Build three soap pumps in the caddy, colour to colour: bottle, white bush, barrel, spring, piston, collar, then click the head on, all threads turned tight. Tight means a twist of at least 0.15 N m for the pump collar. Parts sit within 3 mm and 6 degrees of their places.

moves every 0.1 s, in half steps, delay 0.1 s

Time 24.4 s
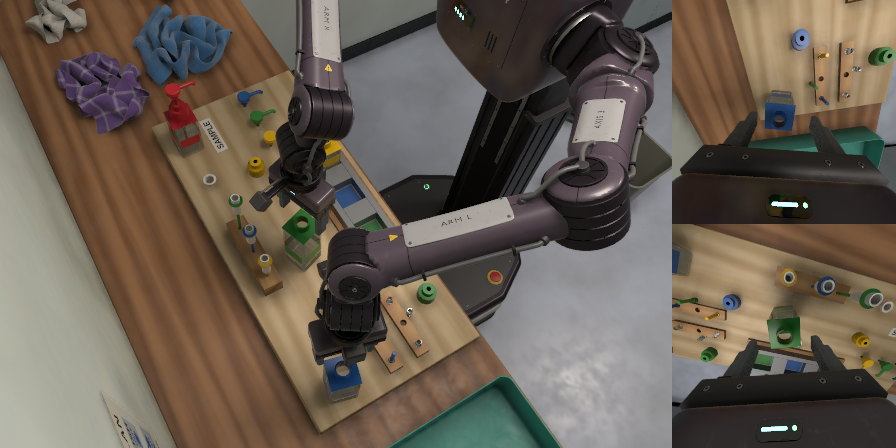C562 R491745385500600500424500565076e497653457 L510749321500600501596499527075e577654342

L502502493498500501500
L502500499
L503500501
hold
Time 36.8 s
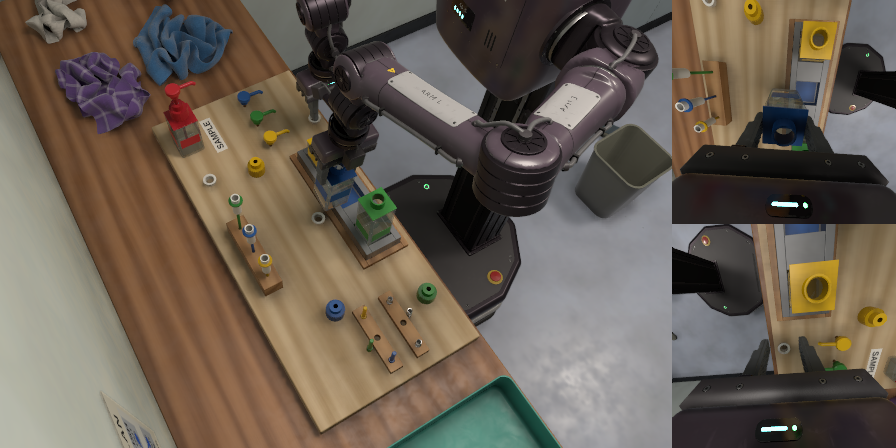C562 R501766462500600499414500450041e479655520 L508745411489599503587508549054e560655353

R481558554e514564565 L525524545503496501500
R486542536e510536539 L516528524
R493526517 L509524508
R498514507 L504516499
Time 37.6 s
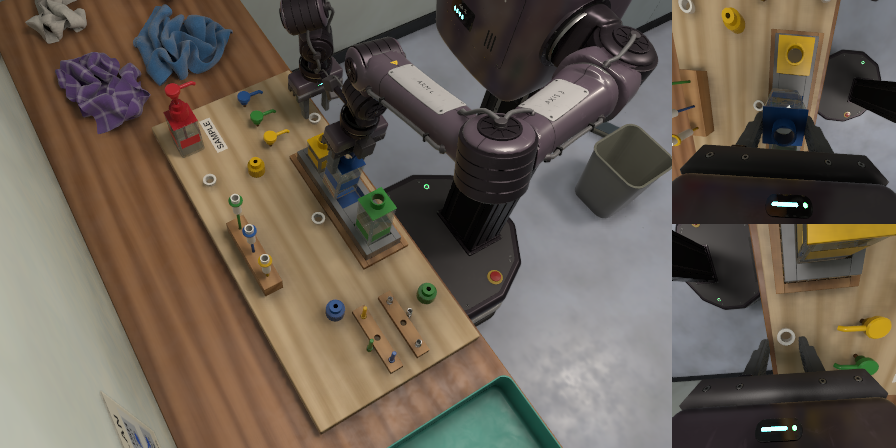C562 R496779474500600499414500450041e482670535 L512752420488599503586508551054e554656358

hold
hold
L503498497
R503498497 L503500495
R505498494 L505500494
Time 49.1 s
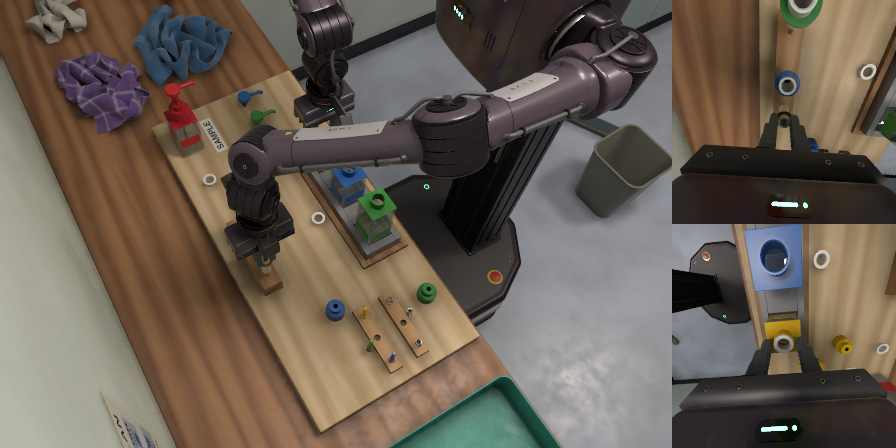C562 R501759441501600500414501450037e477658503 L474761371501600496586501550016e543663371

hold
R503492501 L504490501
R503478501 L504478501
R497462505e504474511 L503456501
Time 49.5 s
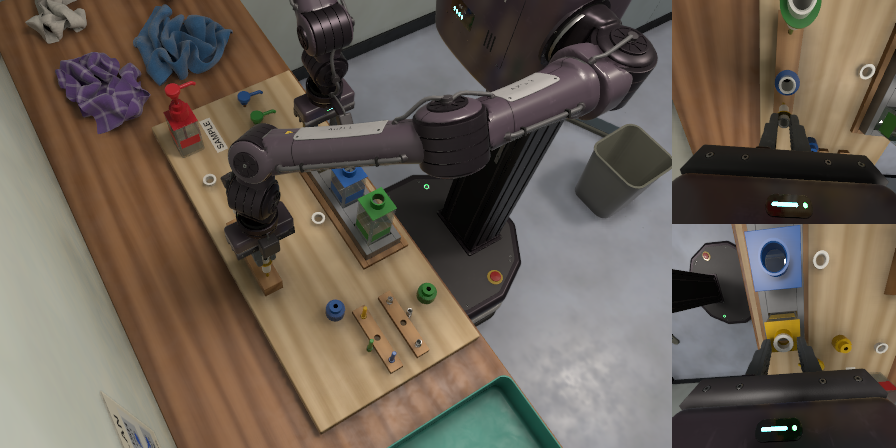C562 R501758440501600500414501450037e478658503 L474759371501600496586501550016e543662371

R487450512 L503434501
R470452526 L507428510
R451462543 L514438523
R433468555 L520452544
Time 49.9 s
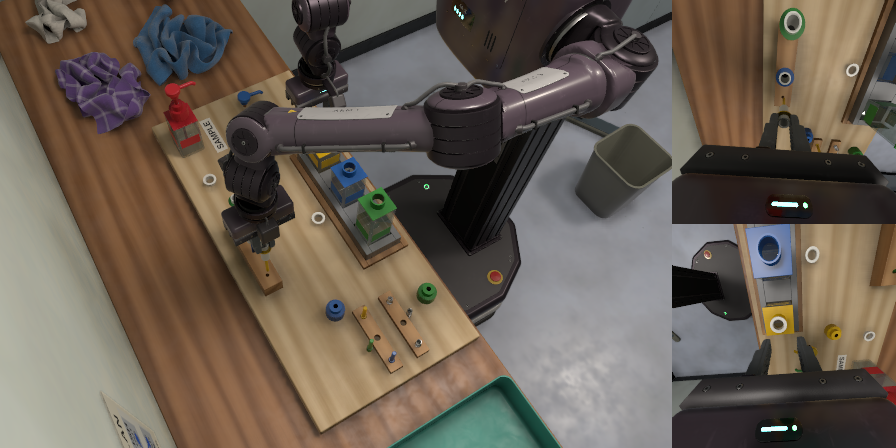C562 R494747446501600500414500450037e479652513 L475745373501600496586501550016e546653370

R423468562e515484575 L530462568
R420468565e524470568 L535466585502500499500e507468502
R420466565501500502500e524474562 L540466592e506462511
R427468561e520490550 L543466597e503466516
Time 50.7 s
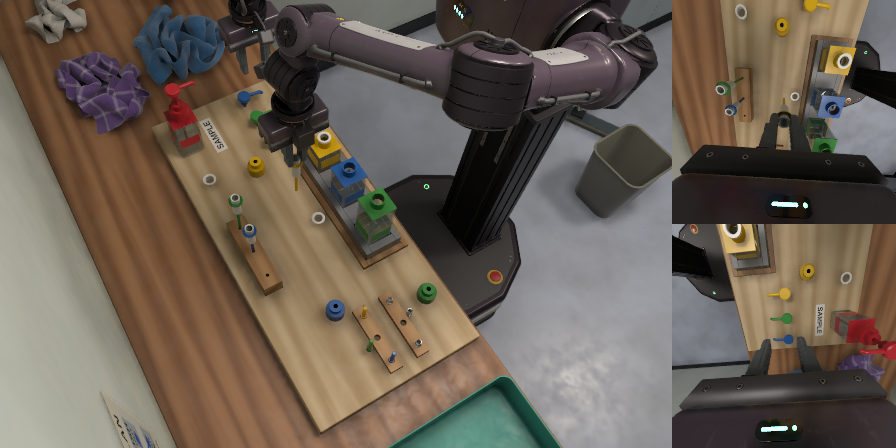C562 R464738469500600499414500450037e486647537 L489731410500600498586501550016e549639372

R484510516 L543466596e494474535
R494506506 L540470592503500501500e491486532
L534478580
L528496562
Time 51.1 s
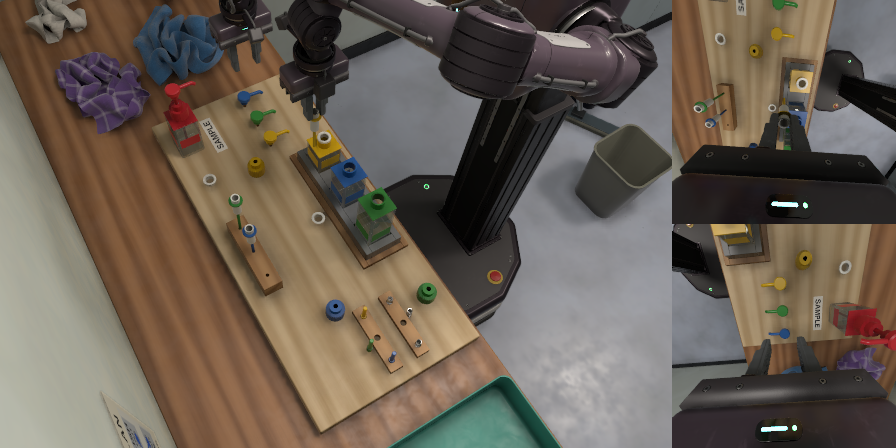C562 R461740472500600500414500450037e487649538 L497724431500600499586500551016e549633380

L521518548502500499500
R502498499 L517530533
L512528517
L506520506
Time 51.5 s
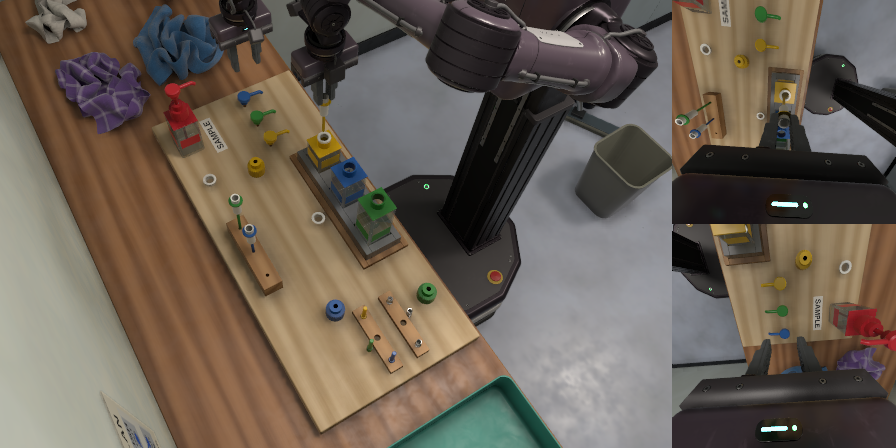C562 R460740472500600500414500450037e487649538 L501729440501600500586500551016e545636384

L504510501
L502504499
hold
hold
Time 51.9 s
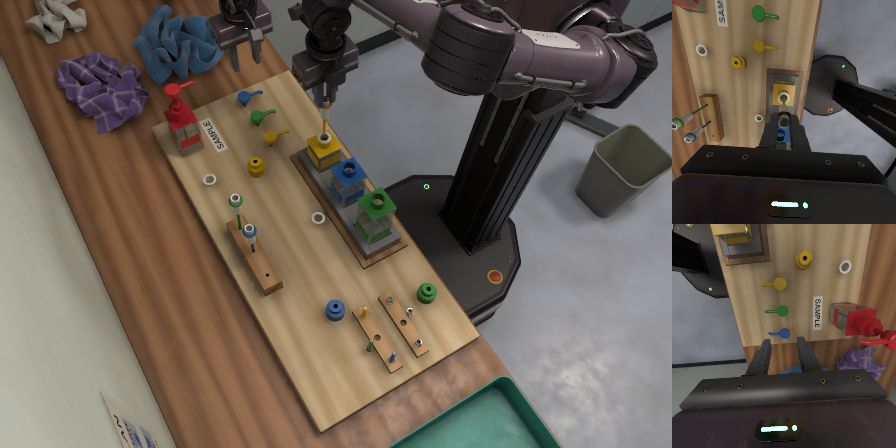C562 R461740472500600500414500450037e487649538 L501731441501600500586500551016e544637384

hold
L504498499
hold
R506498498
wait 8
L503498497
hold
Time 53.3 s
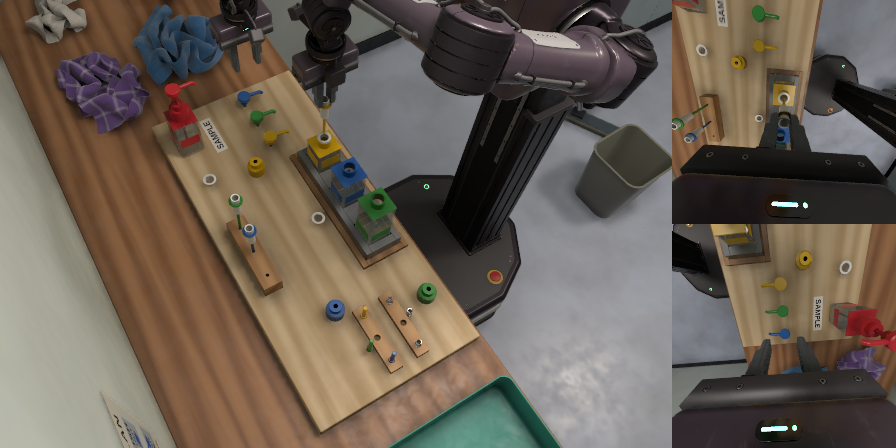C562 R461740472500600500414500450037e487649538 L501730441500600500586500551016e544637384

hold
hold
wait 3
L504502501501502502500
L504506501
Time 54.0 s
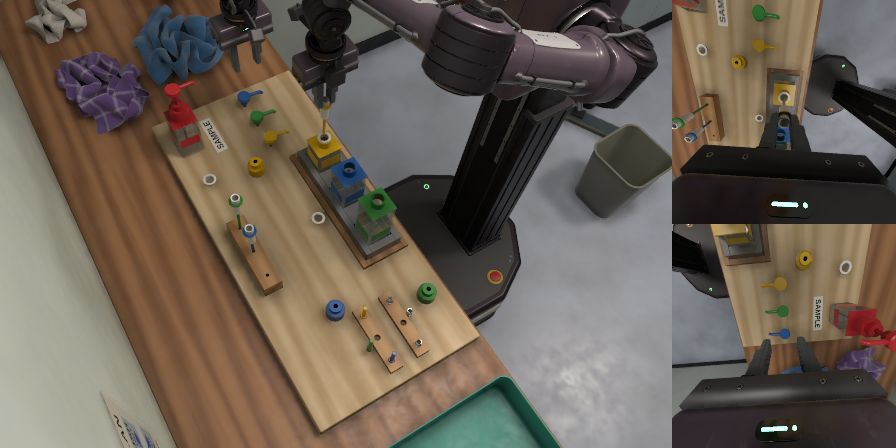C562 R461740472500600500414500450037e487649538 L501730440500600500586500550016e544637384

L504512501
L504516501
L504522499
L504530499
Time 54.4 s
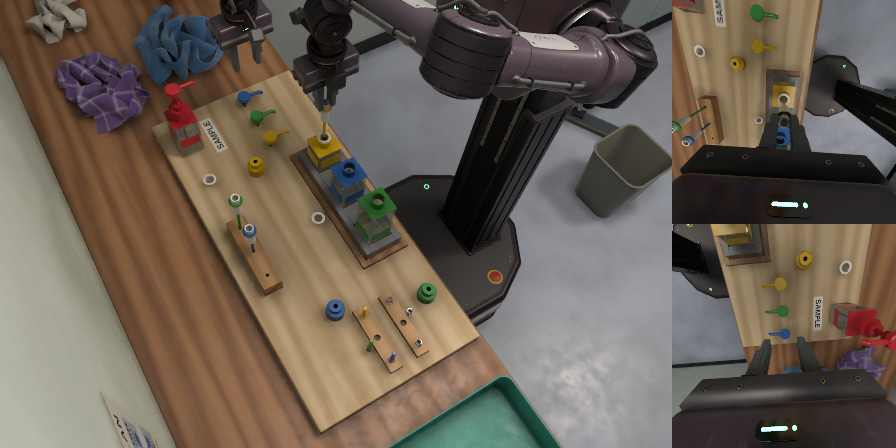C562 R461740472500600500414500450037e487649538 L501734441500600500587500550016e543639384

L504542499
L502554499e487526506
L502562499e486528509
L504564499
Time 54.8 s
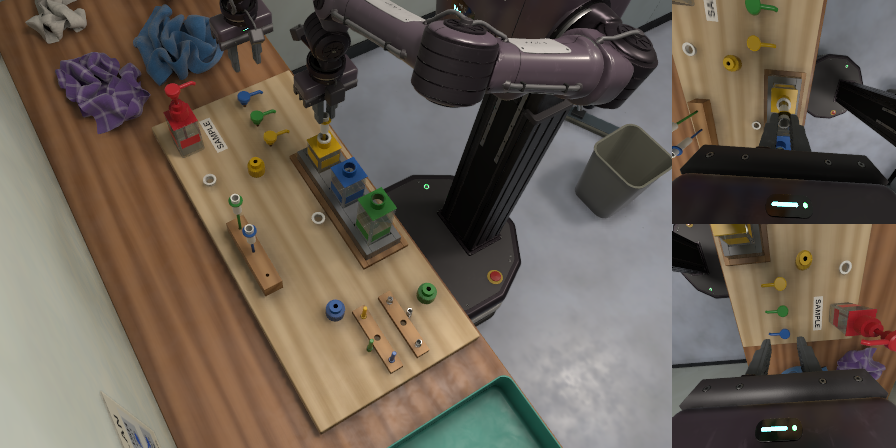C562 R461740472500600500414500450037e487649538 L501746441500600500587500550016e541645385

L504556499
L504544499
L502528499
L504514501
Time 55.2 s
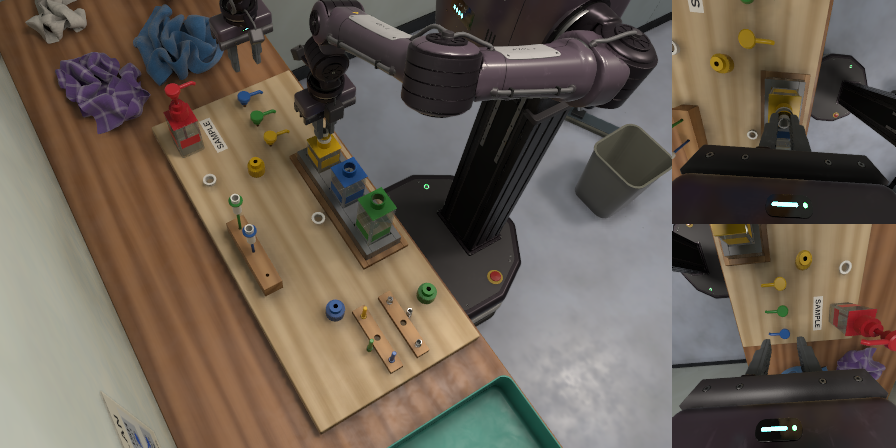C562 R461740472500600500414500450037e487649538 L501756441500600500587500550016e539650386

L504506499
hold
hold
hold
L504500499500500500510
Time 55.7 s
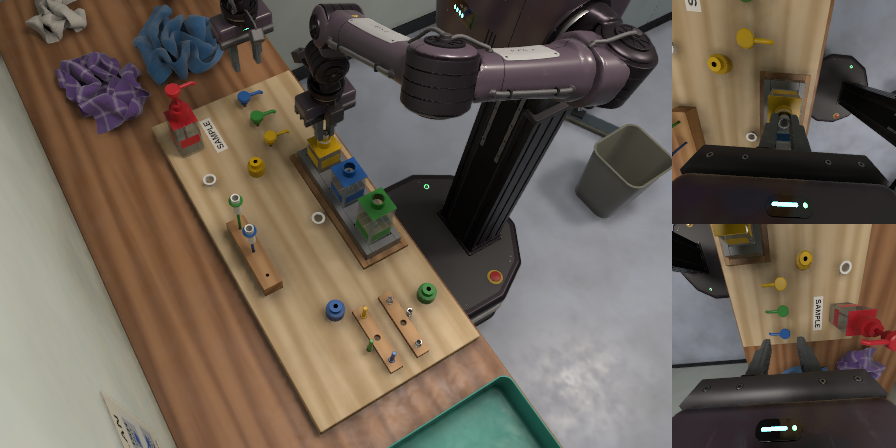C562 R461740472500600500414500450037e487649538 L501757441500600500587500550016e538651386

hold
hold
hold
L502490499
L502476499
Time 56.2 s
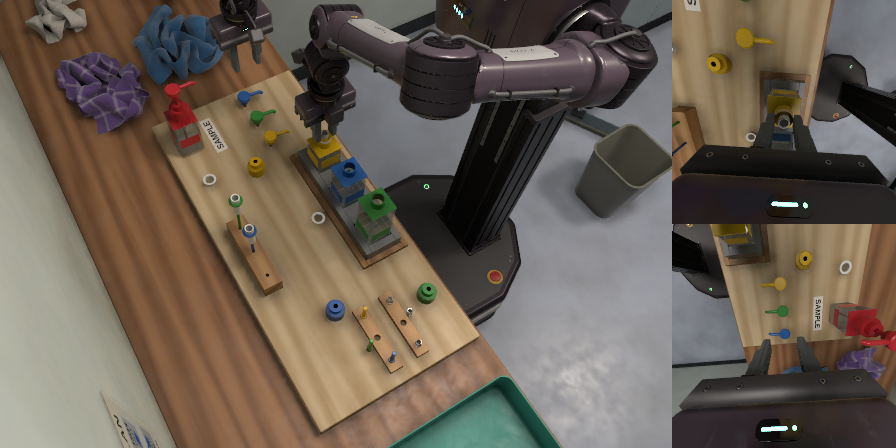C562 R461740472500600500414500450037e487649538 L501757441500600500587500550026e538652386

L501462496500502500516
L500450492500508500500
L496452487502518499500
L491464480502526499500
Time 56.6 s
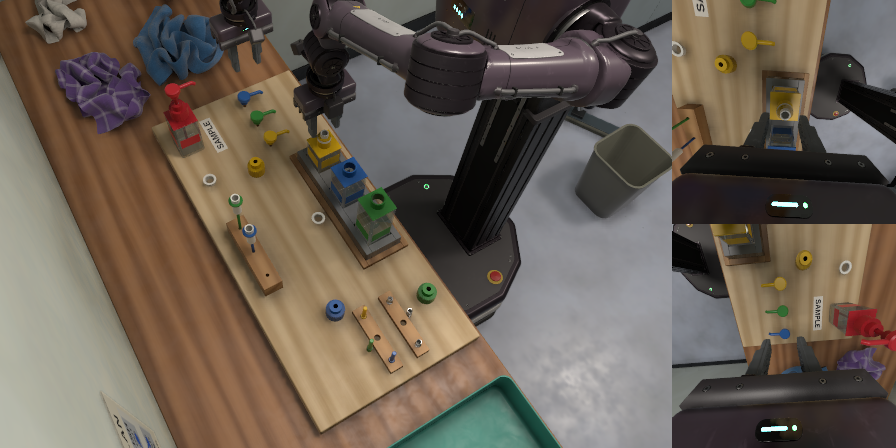C562 R461740472500600500414500450037e487649538 L501750440500600500588500547042e540647385

L487478473502532499500e510474499
L488490470501536497500
L490500468501538497500
L490510469502538499500
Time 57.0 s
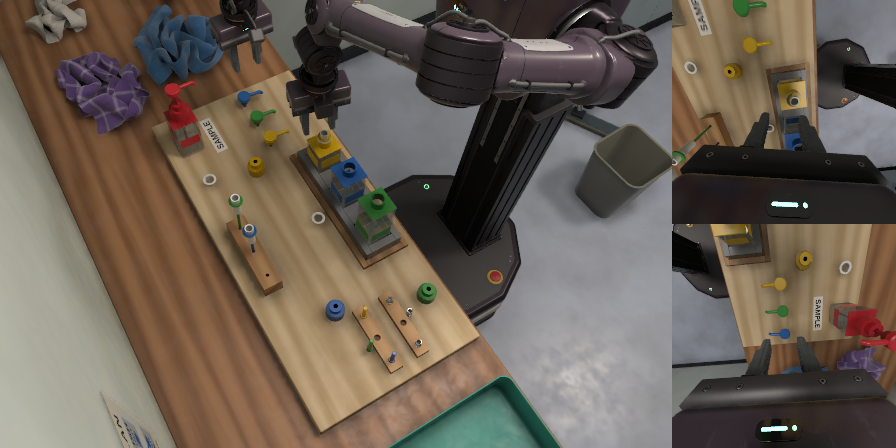C562 R461740472500600500414500450037e487649538 L498744435501600501597498526042e543642383

L492518469502538499500
L496522468502538499500
L498522467502536499500
L499522469502536499500
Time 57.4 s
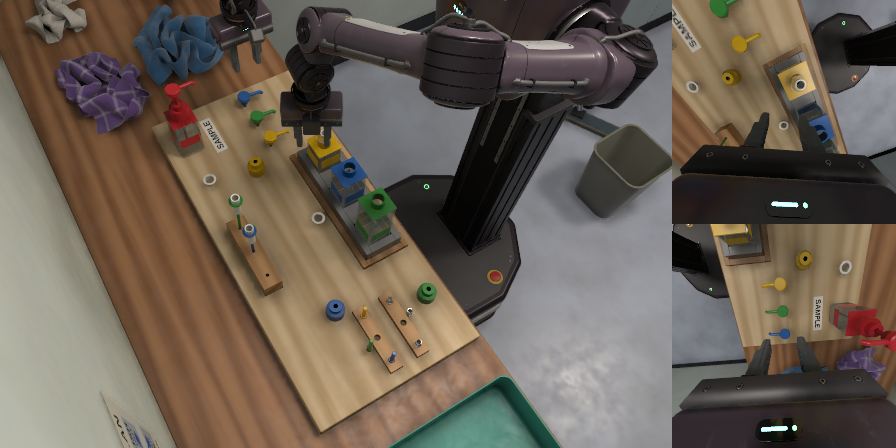C562 R461740472500600500414500450037e487649538 L496748428503600502600497497042e543642382

L501522468503538501500
L502522468503538501500
L504520467502538499500e500500500
L507522468504538499500
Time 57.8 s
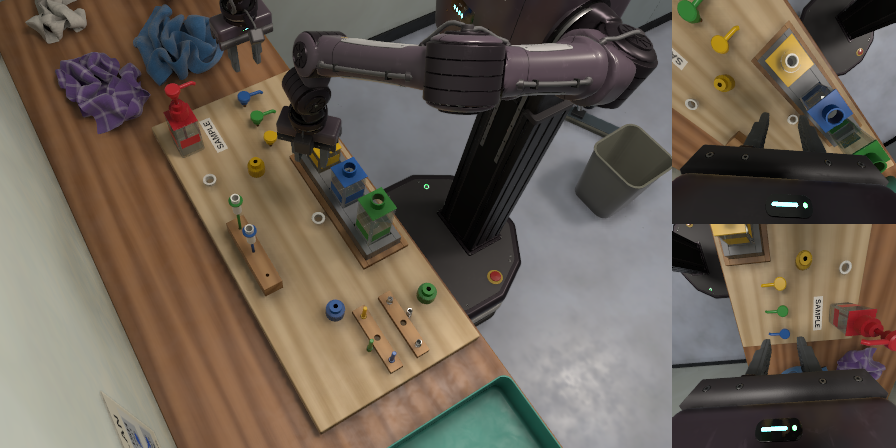C562 R461740472500600500414500450037e487649538 L495753421504600503595497468042e544642380

L507530470504536501500
L509542468504536501500e496534480
L511552467502536499500e495550472
L513558467503536501500e495560472
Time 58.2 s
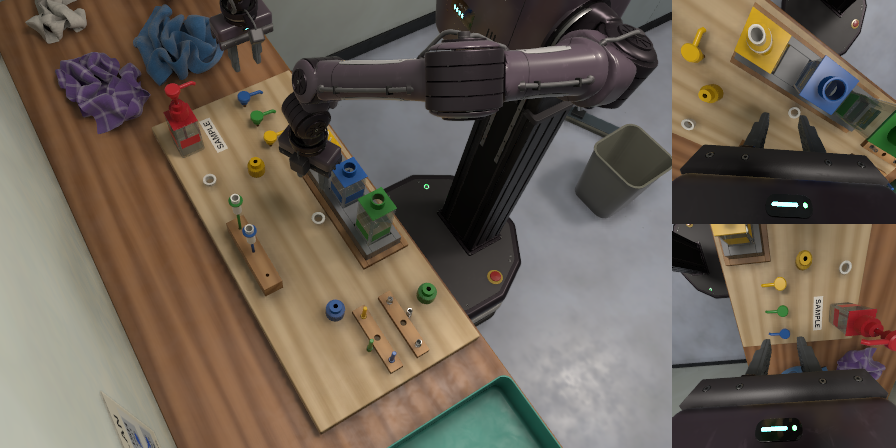C562 R461740472500600500414500450037e487649538 L496762413506600505580498440042e544648376

L514554470503534501500e499556475
L512548473503530501500e502546479
L511540482502522499500e500542485
L508530491500510500500e498536492
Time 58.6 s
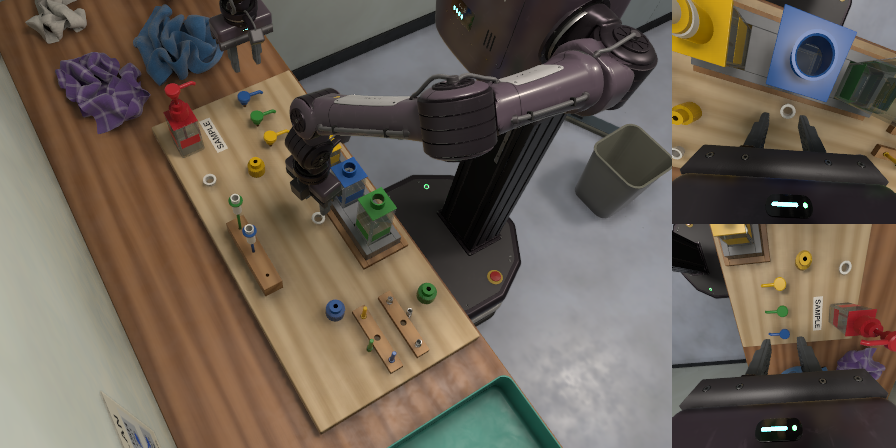C562 R461740472500600500414500450037e487649538 L498773407507600505565500424042e544656372

L506520498500504500500e498526494
L501512497e499520496
hold
hold
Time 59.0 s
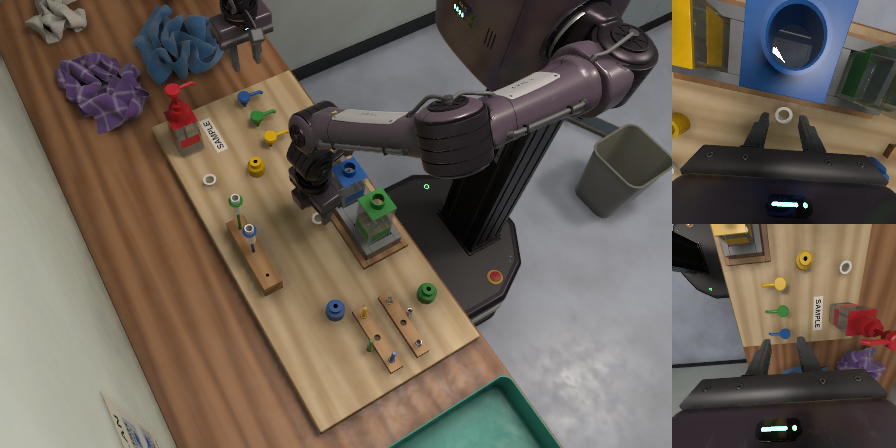C562 R461740472500600500414500450037e487648538 L499778406507600505561500421042e544662370

hold
hold
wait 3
L504506501
L504514501
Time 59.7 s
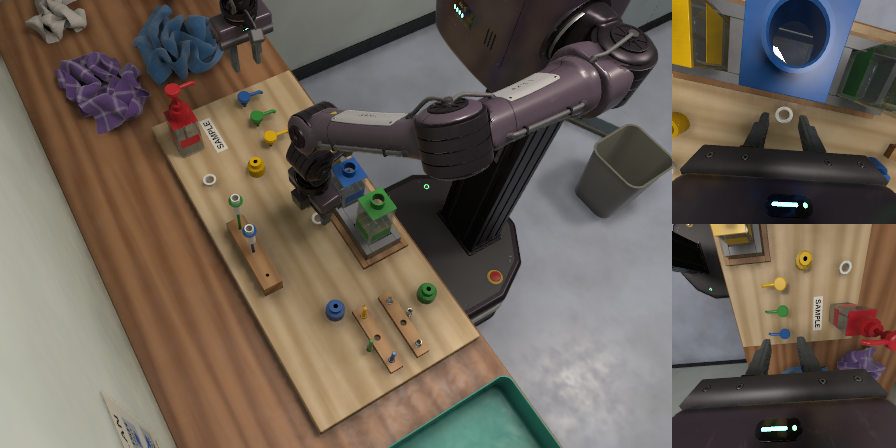C562 R461740472500600500414500450037e487648538 L498778406507600505561500421042e544662370

L504520499501500502500
L504522499e501528496
L504518499e501530496
L502510499e500522500
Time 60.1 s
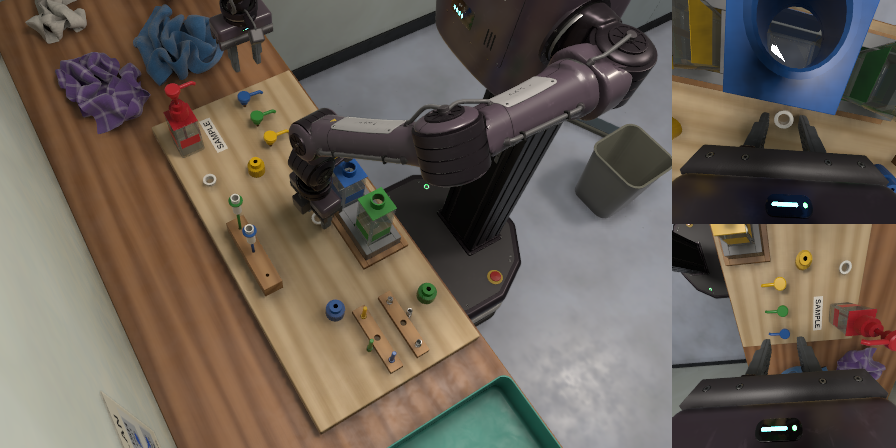C562 R461740472500600500414500450037e487649538 L499783406507600505561500421042e544666370

Le499510503
hold
hold
hold
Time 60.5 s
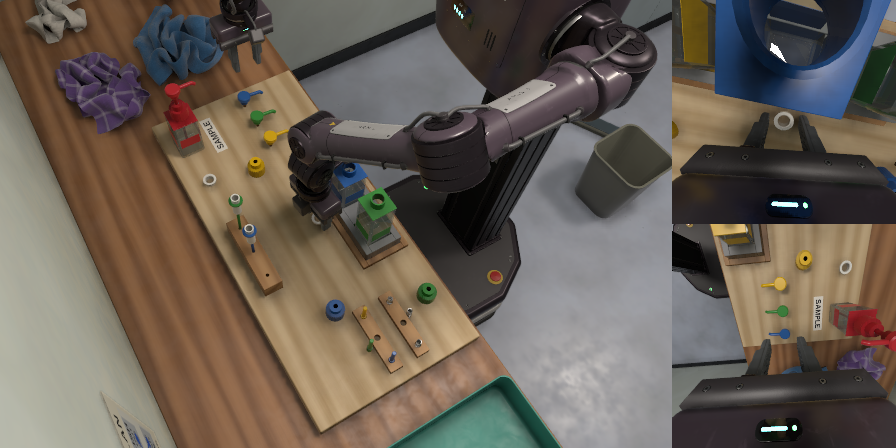C562 R461740472500600500414500450037e487649538 L499784406507600505561500421042e544668369

hold
L504498499500500500476
hold
hold
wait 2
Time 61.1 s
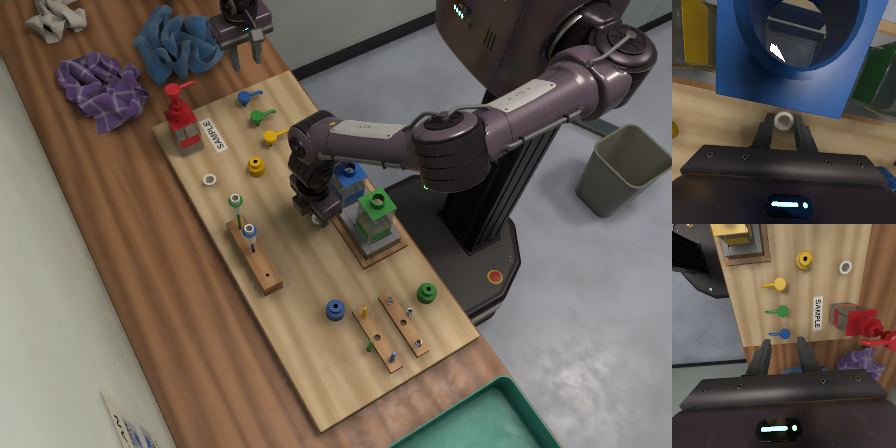C562 R461740472500600500414500450037e487649538 L499783406507600505561500421027e544668369

hold
R503498497500500500495 L502496499
R503496484 L502484499
R502496468 L504468499500498500500
R502494441501500502500 L508444498500496500500
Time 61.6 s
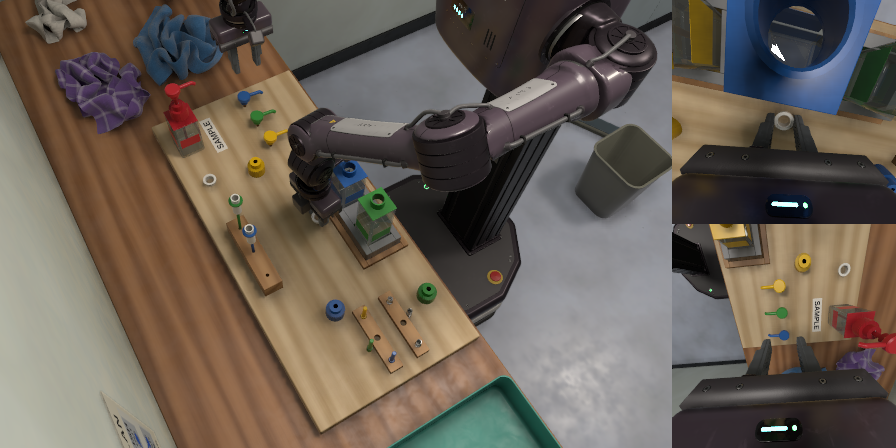C562 R461740470500600500414500450031e486648537 L499781406507600505561500421027e544668369

R503494415 L515424495500492500500
R502492399 L523406493500484500500
R501492391501500502500 L531400490500480500500
R503492390e492490387 L534402489500476500500
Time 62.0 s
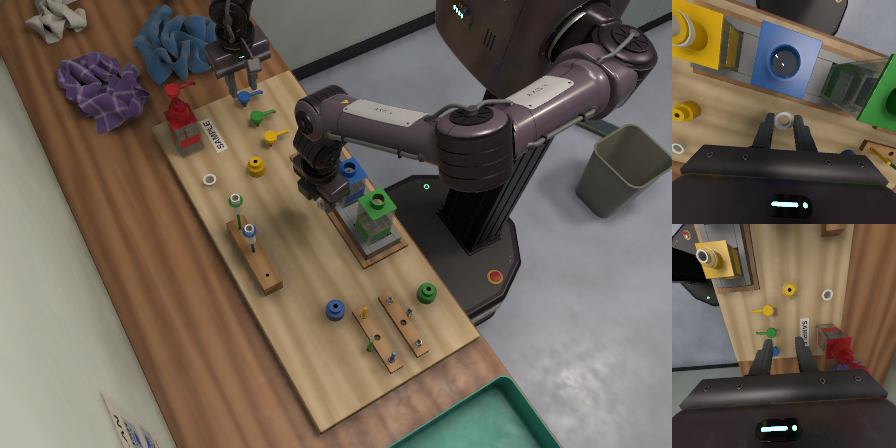C562 R460739451499600500414499450032e482646521 L502764405506600506568500427027e549658363

R503492390 L537406490499474498500
R501490391499500503500 L543410489499470498500e547456470
R501492391 L546418487500466500500e553460469
R501492391501500502500 L546434487500468500500
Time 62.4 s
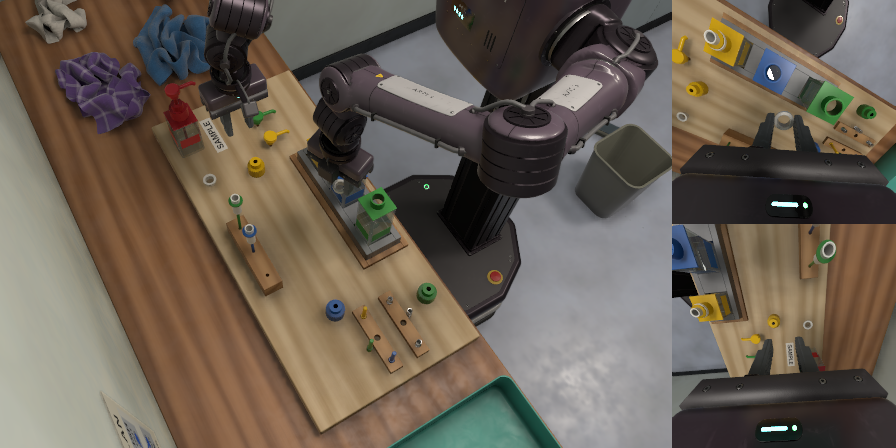C562 R460737426498600501414499450032e481645498 L510743403504600506582500443027e560648356

R500492393 L542452487501470497500
R499496404 L544474486501468497500
R500502420499502503500 L544492488500466500500
R501514443 L543510491500468500500
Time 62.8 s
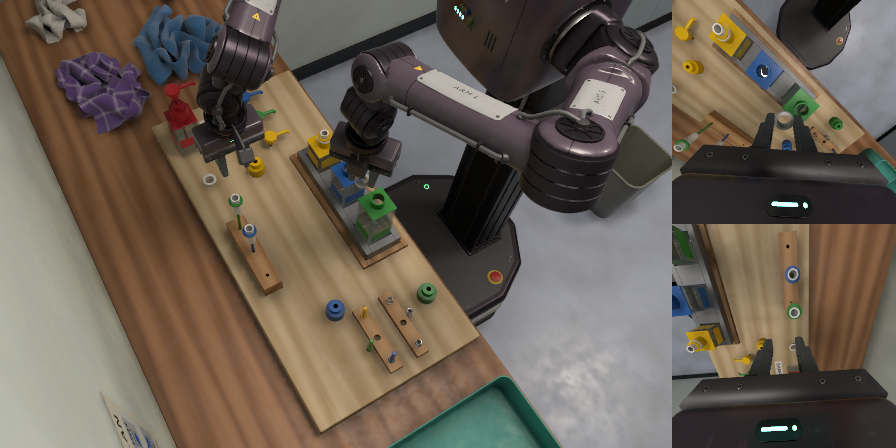C562 R460737404498600501414499450032e488648473 L519735399503600508594500465027e571644349

R499522465499500503500 L537522492500474500500
R500522481 L524528497500482500500
R498516494 L513526500499490498500
R501508502 L507518502
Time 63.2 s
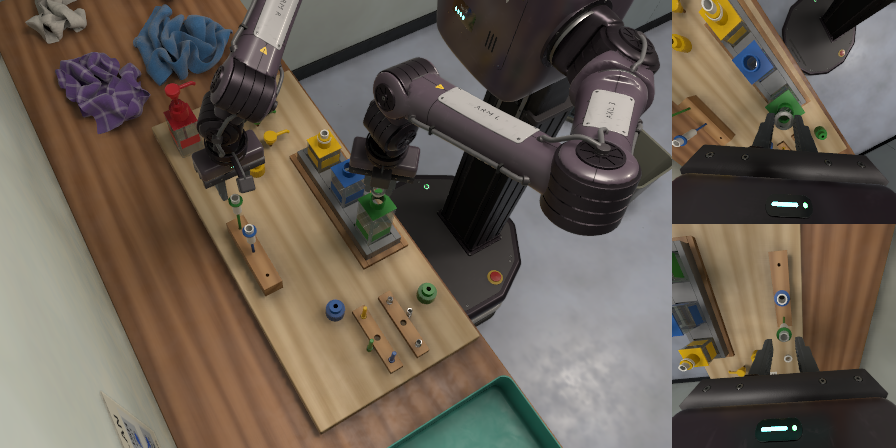C562 R460741396497600501413498450032e493654462 L526740397501600508598500482027e577648344

R499502504 L501508502
L501502502501500502500
hold
hold
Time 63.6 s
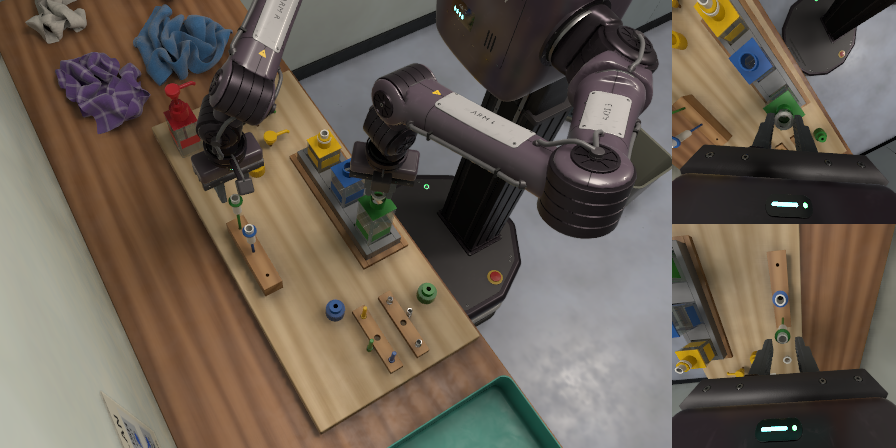C562 R459742396497600501413498450032e494655461 L526742397501600508598500483027e577649344

hold
hold
hold
R502500508
R501500510 L500498506
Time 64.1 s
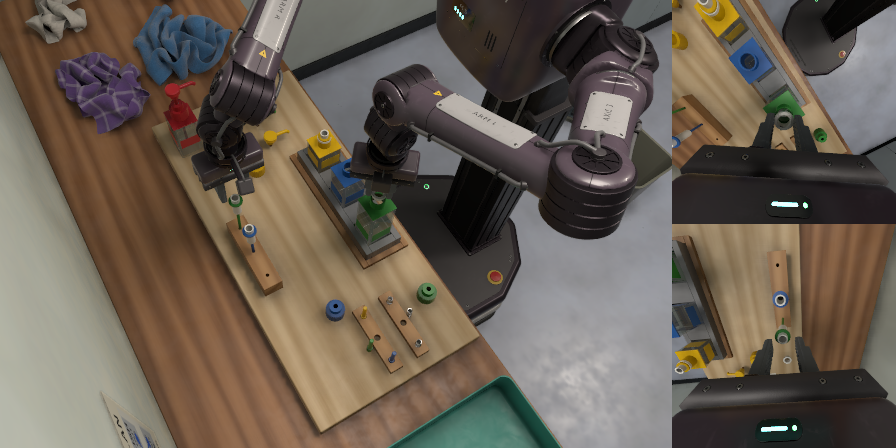C562 R459742396497600501413498450032e494655461 L526742397501600509598500483027e577649343

L498498507
hold
L501500504
hold
hold
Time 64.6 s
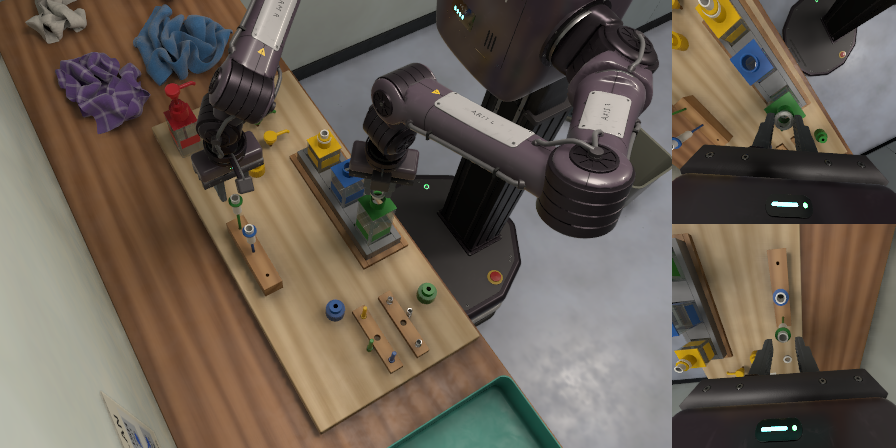C562 R459742396497600501413498450032e493655462 L526742398501600509598500483027e576649344

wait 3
R504504505 L503502501
R505512503 L504506499
R505518503 L504512501499498498500
R503520503 L503514501e492500502
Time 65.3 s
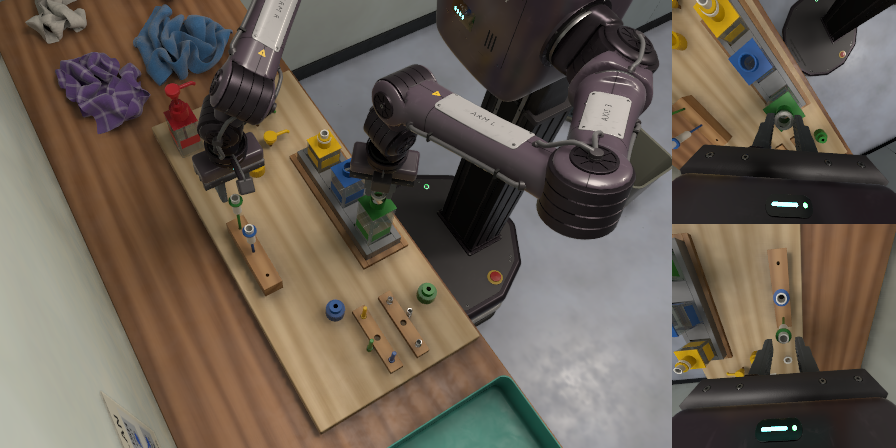C562 R460743396497600501413498450032e493655462 L526743397501600509598500483027e577650344

R501518504 L501514502498500501500
R501512504500500500500 L499512503
R502508506 L501516504
R502506506 L503518503
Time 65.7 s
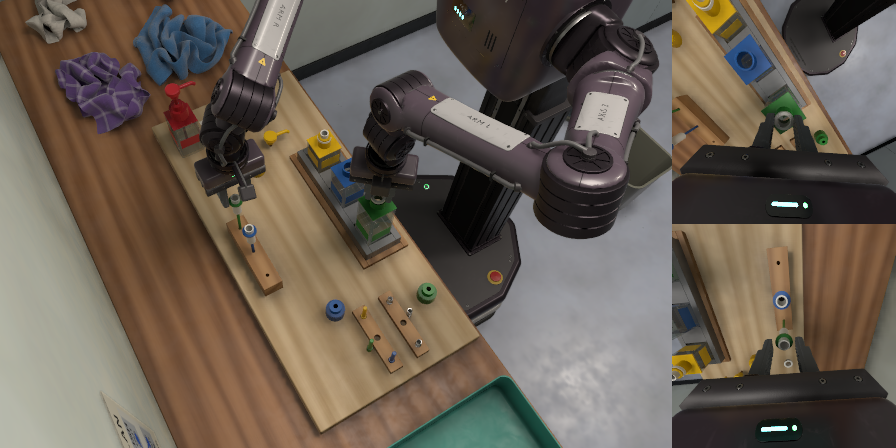C562 R460747396497600501413498450032e493658461 L526746397501600508599500483027e575650344

L501520504
L501526502
L503528501
L503524503
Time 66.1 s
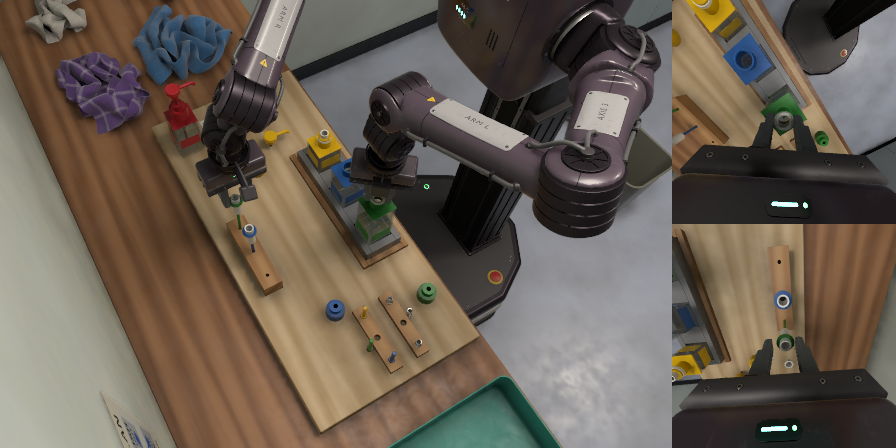C562 R460748396497600501413498450032e493658461 L526747397501600507599500484027e575651344

L503512501
L503500501
L503498503
hold
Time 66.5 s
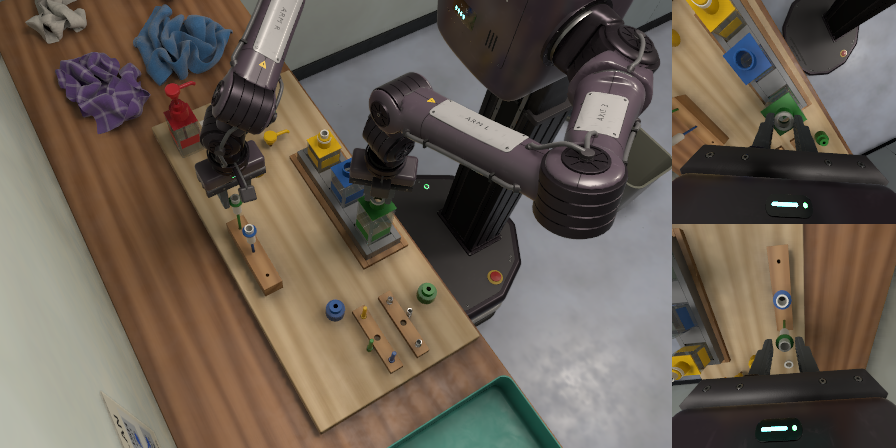C562 R460749396497600501413498450032e493659461 L526747397501600508599500483027e575651344

hold
hold
hold
hold
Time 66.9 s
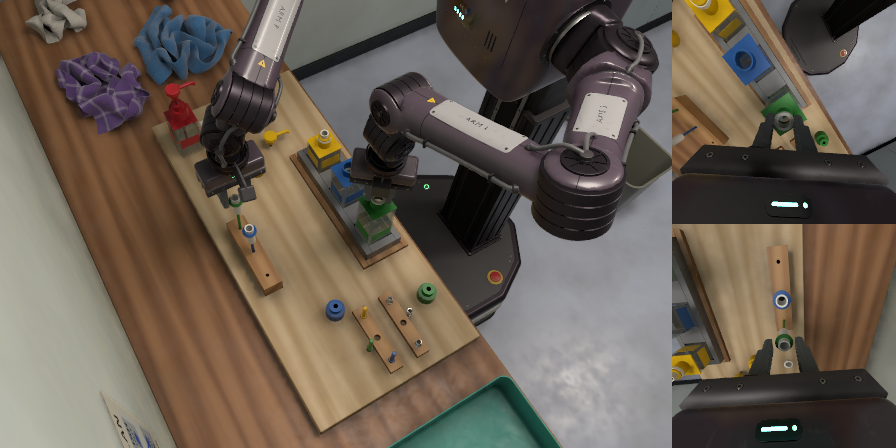C562 R460748396497600501413498450032e493658461 L527747397501600508599500483027e575651344

hold
R503500503 L501498502
hold
R503500503
hold
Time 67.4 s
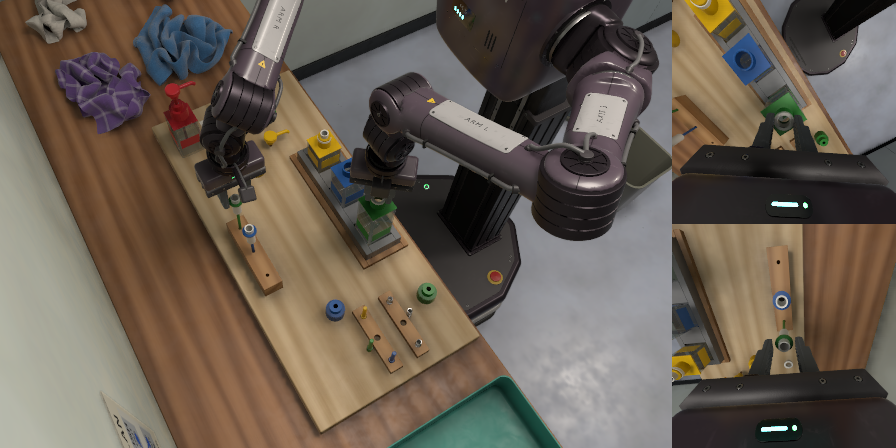C562 R460748396497600501413498450032e493658461 L527746397501600508599500483027e575651344

hold
R501498504500500500478 L501498504500500500510
hold
hold
hold
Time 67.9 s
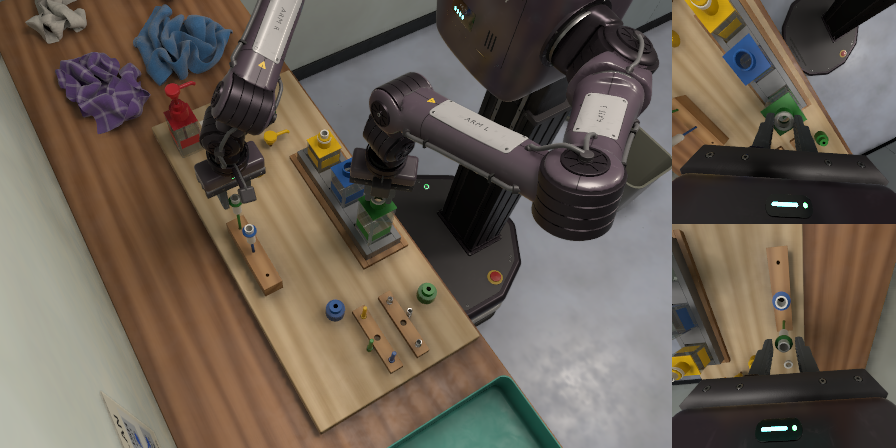C562 R460748396497600501413498450032e493658461 L527746397501600508599500483027e575651344

hold
hold
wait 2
R502492506 L501492502
R502478506 L501478502
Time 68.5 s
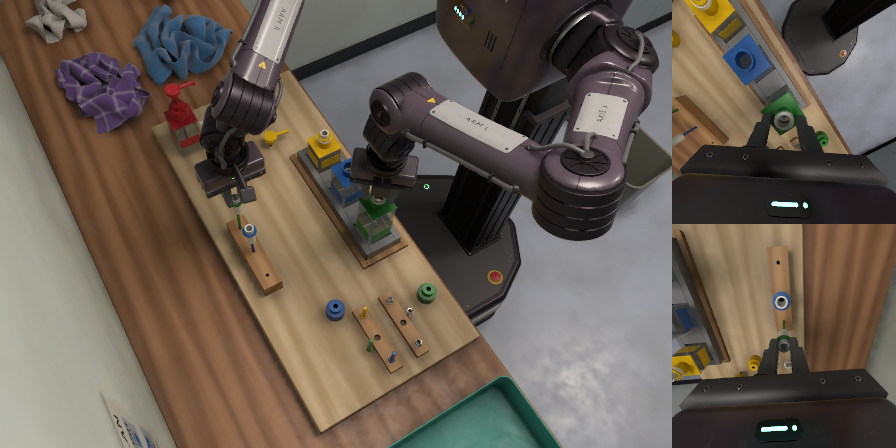C562 R460748396497600501413498450016e493658461 L527746397502600508599500483037e575651344

R504456505 L501460497
R506434505 L504448486
R514426504e513460500 L507454470498500501500e530468497
R528436504e512454505 L510470451e537462499
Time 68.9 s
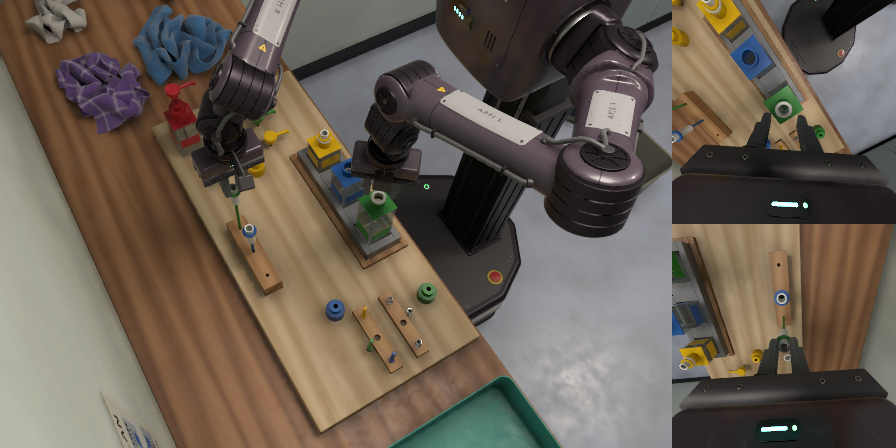C562 R461735396497600501413498450016e494650463 L527737393501600507599500483037e581645343

R550446505499500498500e510450512 L511486429496500501500e546480492
R573448504e512444517 L513496408496500499500e551500484
R589446503e516440518 L516502397494500500500e551510482
R596444505e519444515 L516502392494500502500e550512486
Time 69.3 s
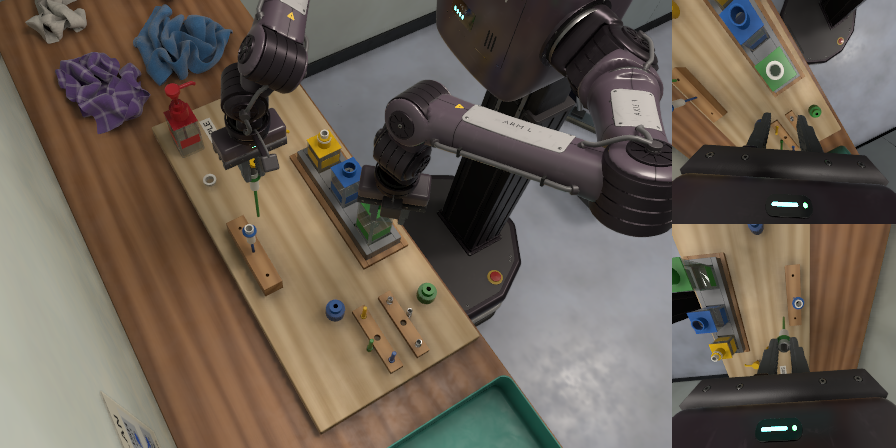C562 R472725396497600501413498450016e495641466 L529735377501600505599500483037e589643341

R598442505499500498500e525448513 L515504395494500502500e544512488
R596442505e530452509 L514504403494500500500e533512492
R594442506e531456505 L511506421494500500500e522510495
R594442506e537456503 L510512444e511508496
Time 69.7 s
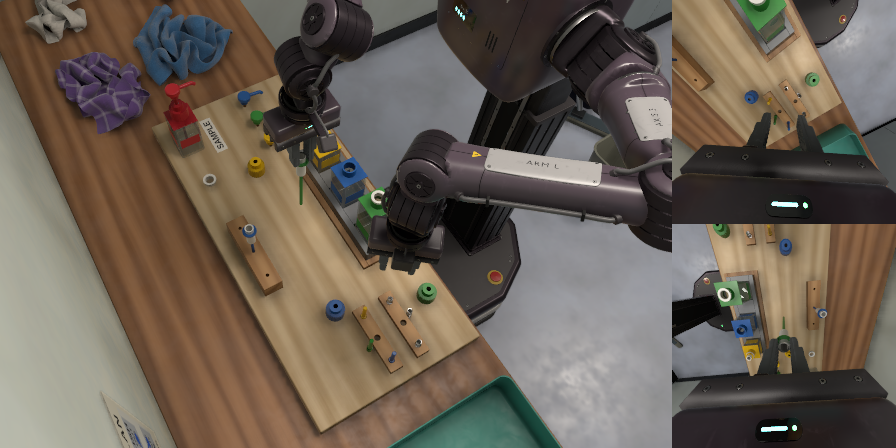C562 R494712396497600500413498450016e500628470 L532736354500600502599500483037e600646338

R594444506499500498500e537460503 L506514467
R592446505e540462502 L502508480498500501500
R583456505e539466498 L501504491
R573476504499500498500e527482493
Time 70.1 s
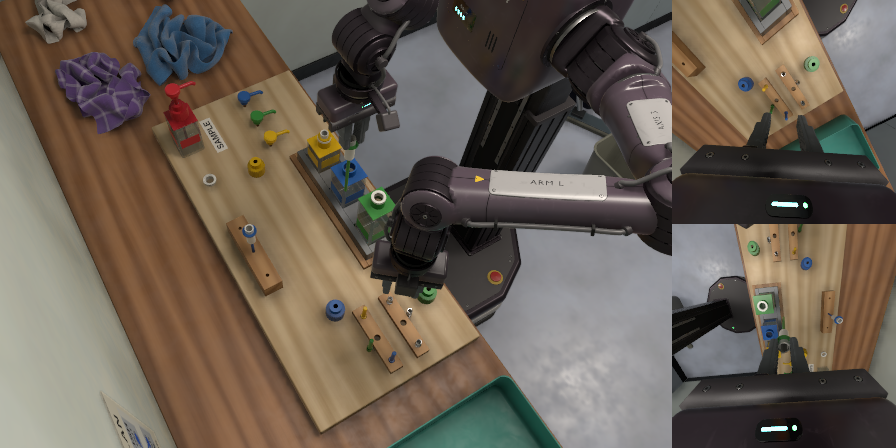C562 R514701396498600500413498450016e508618472 L533739347500600501599500483037e603647337

R560500504e509500489
R547524502e499512484
R530532503499500498500
R516526503
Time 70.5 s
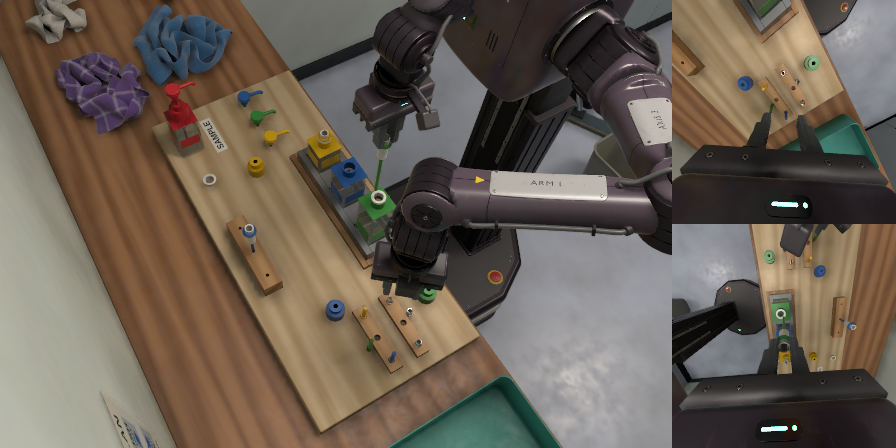C562 R526702397499600500413499450016e511617471 L533739347500600500599500483037e603647337

R508516504
R503508503
R501502504
hold
